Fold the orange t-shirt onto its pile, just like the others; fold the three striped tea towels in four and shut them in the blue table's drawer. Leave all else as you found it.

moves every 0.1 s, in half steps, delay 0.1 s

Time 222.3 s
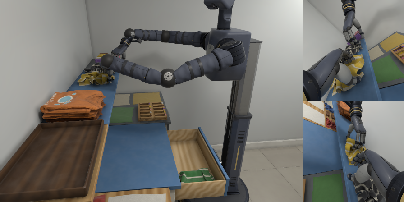C524 R445590586486599499446492416033t515523624i521571626m504571625r487571622l473573609e524554658 L434597551481589541517544412060t515491624i521416625m504416625r487415622l473413609e518583494

L498504514
L499502506
L500500502
hold
hold
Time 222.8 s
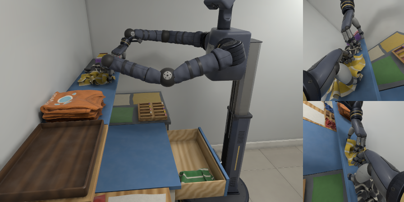C524 R445590586486599499446491416033t515523624i521571626m504571625r487571622l473573609e524555658 L434598555481589540518544412060t515491624i521416625m504416625r487415622l473413609e518583496

hold
L499500504
L497502509
L496502513
L498500510
L499500506
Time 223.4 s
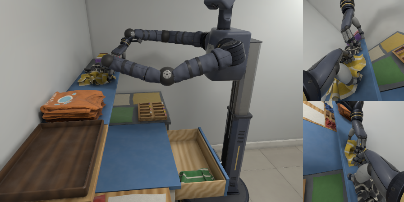C524 R445590586486599499446491416033t515523624i521571626m504571625r487571622l473573609e524555658 L433598557481589540518544412060t515491624i521416625m504416625r487415622l473413609e518582497

hold
hold
hold
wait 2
L496502501
L494506501
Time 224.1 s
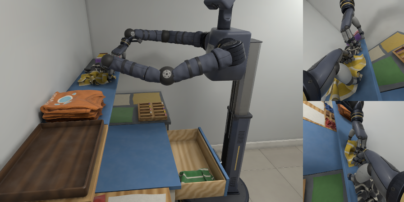C524 R445590586486599499446491416033t515523624i521571626m504571625r487571622l473573609e524555658 L433598558481589540518544412060t515491624i521416625m504416625r487415622l473413609e518582498

L496508503
hold
L498506502
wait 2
L500506500
L500506498t500501501
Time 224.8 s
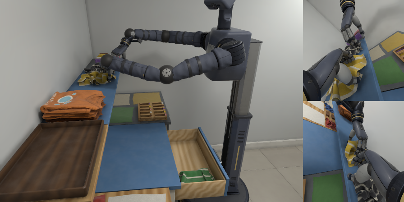C524 R445590586486599499446491416033t515523624i521571626m504571625r487571622l473573609e524555658 L432599558481590540518543412060t515490624i521416625m504416625r487415622l473413609e517581499

L499506494502500500500
L500506490
L503506483t500503500
L505506477t500505500
L504504473t500506500
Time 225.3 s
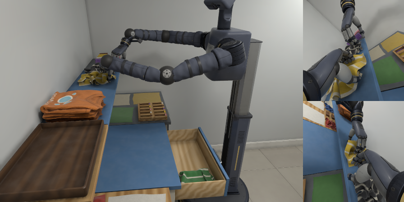C524 R445590587486599499446491416033t515523624i521571626m504571625r487571622l473573609e524555658 L432599557481589541518544412056t515487625i521416625m504416625r487415622l473413609e518582497

L506504471t500507500
R500500500 L506506471t500507499
L505506469t500507499
L505506469
L505504469t500507500
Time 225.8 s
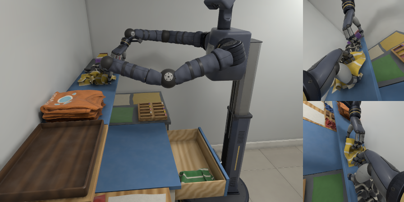C524 R445590587486599499446491416033t515523624i521571626m504571625r487571622l473573609e524555658 L434599550480589541518544412058t515488624i521416625m504416625r487415622l473413609e519584492

L505504469t500507500
L504506471t500507500
L504506475
L503506481
L502506486
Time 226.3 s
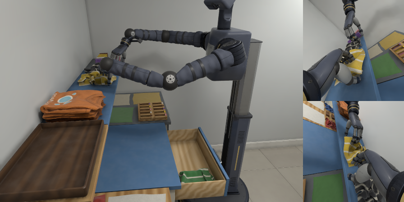C524 R445590587486599499446491416033t515523624i521571626m504571625r487571622l473573609e524555658 L435599541481589541517544412060t515490624i521416625m504416625r487415622l473413609e520585488

hold
hold
hold
hold
R491502493496496501500t500494500i500506500m500506500r500506500l500506500 L498504498t501499500i500502500r500506500l500506500
R480502487492490503500 L496502499498500498500t501492500i500505500m500502500
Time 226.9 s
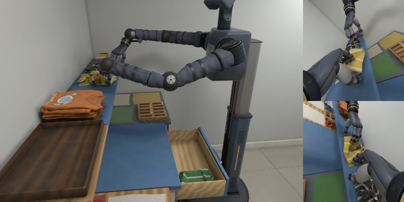C524 R445590587486599499446491416033t515523624i521571626m504571625r487571622l473573609e524555658 L435599540481589541517544412060t515491624i521416625m504416625r487415622l473413609e520585487

R471504482488484504500m500504500 L494498499496500499500t501485499i500508500m500504500
R467506481486480502500 L492494501496498501500t501483499i500508500m500505500r500503500l500502500
R469510481486480502500 L492494503494498501500t499505500i500498500m500501500r500497500l500496500
R468510479484480504500 L490496504494500499500t499511501m500499500l500496500
R468510479485480506500 L489498506494500499500
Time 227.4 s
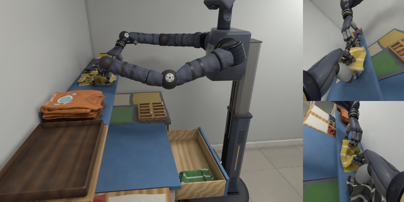C524 R439591582485598487458482411045t515517624i521577626m504577625r487577622l473579609e519560651 L434598540481591538519541411039t516476623i521424625m504420625r487422622l473420609e519583488

R469512481487480508500 L487498510494498499500
R471514482489480508500 L486500512494498499500
R475516484491482507500 L484500513494500501500
R482514487493486505500 L488502512494500501500
R488510490494490503500 L491500509496498501500
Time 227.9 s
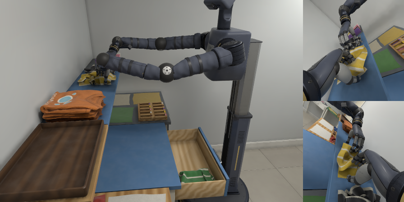C524 R429595576483594471479468408045t515517624i521577626m504577625r487577622l473579609e514565635 L430598542481593532519535408054t515488624i521419625m504419625r487418622l473416609e516575494

R495504495 L497498505498498500500
hold
R500498500500500502500
hold
hold
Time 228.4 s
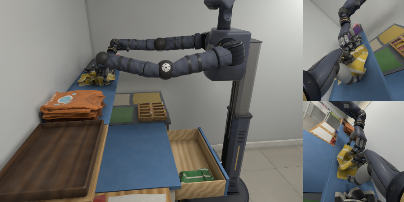C524 R428596574483593468484465408045t515517624i521577626m504577625r487577622l473579609e513565628 L429598543481594530520533408054t515488624i521419625m504419625r487418622l473416609e516574495

R498502498496500501500 L499496496509502503500
R497504494490498504500 L499492494519504507500
R498506490490498504500 L499494494519504507500
R498508490492498503500 L498498498515504506500
R497508492 L495506509509502503500
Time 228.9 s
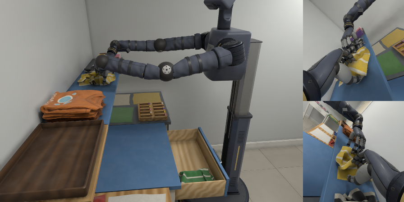C524 R427597573481591463485460410045t515517624i521577626m504577625r487577622l473579609e513566628 L428597543478589540517543411054t515488624i521419625m504419625r487418622l473416609e516576494

R497508494 L493510517
R497504496 L494506513
R500502498
hold
hold
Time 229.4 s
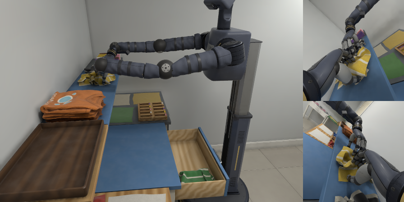C524 R426599572481590461486458410045t515517624i521577626m504577625r487577622l473579609e513567625 L427598546478587543515547413054t515488624i521419625m504419625r487418622l473416609e516574497

hold
hold
R500506502 L500504500
R500510502 L500508500
R500510500 L500508500
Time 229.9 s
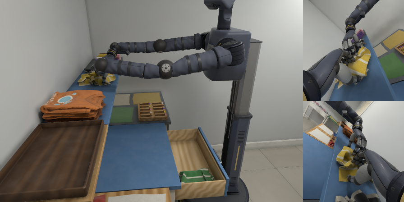C524 R426599572481590461486458410044t515518624i521577626m504577625r487577622l473579609e513567625 L427598545477587543515547413054t515488624i521419625m504419625r487418622l473416609e516574497

hold
R498506500
hold
Rt502497501 Lt502502500
R498506498
L500506500t502503500
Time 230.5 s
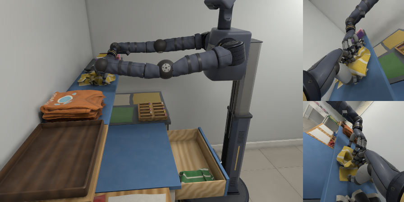C524 R427600572481590461486458410043t514518624i521577626m504577625r487577622l473579609e513567625 L427599545477587543515547413053t514487624i521419625m504419625r487418622l473416609e516574497

R500508500t502496501 L501506496502502500500
R504508499 L504506489
R506508499t502496500 L506506485t502504500
R508508501 L511508480
R510508500t502495500 L514508475t501506500
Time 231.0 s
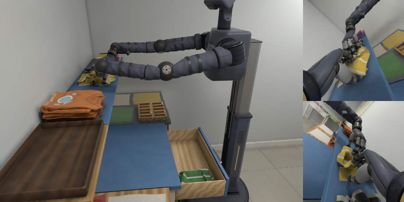C524 R427599572480590461486458410043t514519625i521577626m504577625r487577622l473579609e513568627 L428599544477587544515547413052t515486624i521419625m504419625r487418622l473416609e516576495

R512508500 L515508469t501507501
R512508500t503494501 L517508467
R514508502 L519510465t501508501
R514510502 L518510461500500498500
R514510502 L520510460t501510500
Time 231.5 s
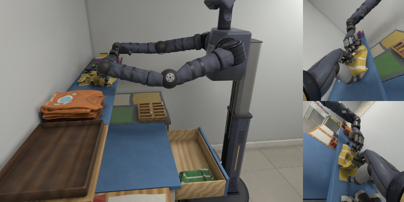C524 R430599572480590461487458410044t514518624i521577626m504577625r487577622l473579609e515571634 L432599536477587544514547413051t515485624i521419625m504419625r487418622l473416609e520583487

R514510500t503494500 L520510460
R514510500 L520512460t502511500
R514510502t504493500 L520512460t502511500
R514510502 L518512461t502512500
R512510500 L517512465
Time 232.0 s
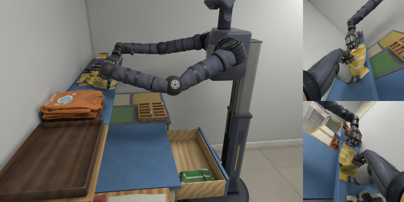C524 R435600573480590461487458410044t514517624i521577626m504577625r487577622l473579609e517574640 L438599525477587543515547413052t515485624i521419625m504419625r487418622l473416609e524589479

R512512498 L515510469t502513500
R510512500t504494501 L514510472
R508512501 L511512478t503513500
R506510499 L508512485
R504510499 L505512491
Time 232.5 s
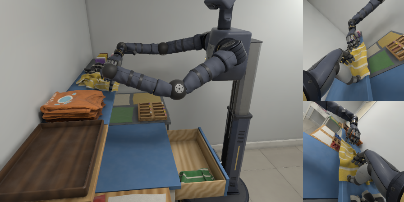C524 R438600573480590461487458410044t515517624i521577626m504577625r487577622l473579609e519575644 L442599518477587544515547413053t514487624i521419625m504419625r487418622l473416609e527592474

R502510500 L501512496
L500512498
hold
Rt504493501 Lt503512499
L500512498
Rt502499501i500497500m500498500r500497499l500498500 L500510498t502503500i500504500m500504500r500504500l500503500
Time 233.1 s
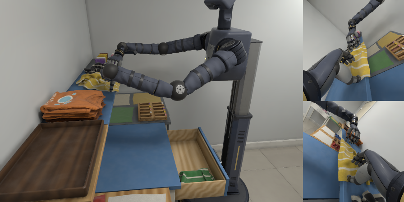C524 R439599573480590461487458410045t515517624i521577626m504577625r487577622l473579609e519575645 L443598517477587543515547413055t514488624i521419625m504419625r487418622l473416609e528592473

R500500498t501504500m500499500r500494499l500494500 L500502498t501493500i500505500m500505500r500505500l500504500
R502490498t501512498i500493499m500497499r500494500l500494500 L502492498500498500500t501492500i500505500r500505500l500504500
R506482499498510502500t500501500i500499500m500499500r500501500l499500500 L506484501500488502500t500496500i500504500m500504500r500504500l500504500
R515480504497520507500i500501500r500503500l500503500 L514482502499478506500t500497500l500504500
R525482506496524511500 L527484502500472510500t500495500i500503500m500501500r500505500l500506500
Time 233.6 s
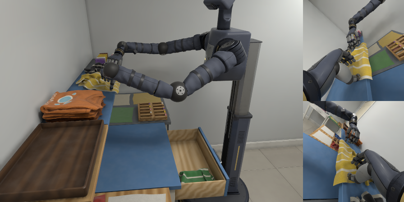C524 R439598573479590462484458411033t516525624i521572625m504574625r487572622l473574609e520575647 L443597517476587542518547414044t515483624i521424625m504424625r487424622l473421609e529594472

R531484507496528513500l500501500 L533486503500468510500t500498500i500501500r500501500l500501500
R533490507496530513500 L535492501500466510500t500495500i500503500m500502500
R531494505496530513500 L532494499500466512500t500501500i500499500m500501500r500498500
R527496506496528511500e528472548 L531498501500466512500
R527500506496528511500e524482537 L529500502500466512500m500499500
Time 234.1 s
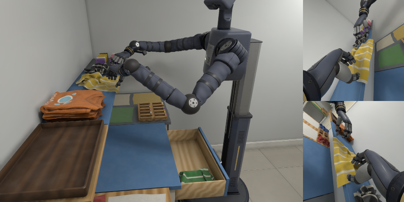C524 R446594575459585468466453419040t515520625i521574625m504575625r487575621l472577609e529574664 L451594517456584531539549422037t516479624i521428625m504426625r487426622l473424609e543606464

R527504506492526513500e528526526 L526502500504468514500
R523506505486524516500 L522506501509470517500
R519510507485524519500 L520512501511472521500
R518516509485526519500 L520516501511472521500
R515518508487526518500 L520518501511472519500
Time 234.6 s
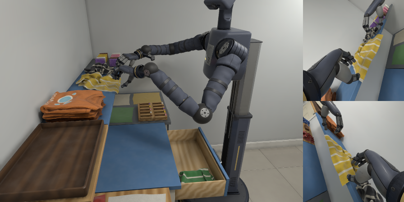C524 R452595576441575472455440434040t515520625i521574625m504575625r487575621l472577609e538584670 L457595516436574519552560439040t515481624i521426625m504426625r487425622l473423609e557619464

R515518508487526520500 L518520499511472521500
R513520506487526520500 L514520500511472521500
R511522506485526519500 L512522500511472519500
R507522503483524519500 L508522501513474518500
R502524502483522519500 L504522501515476520500e551532583
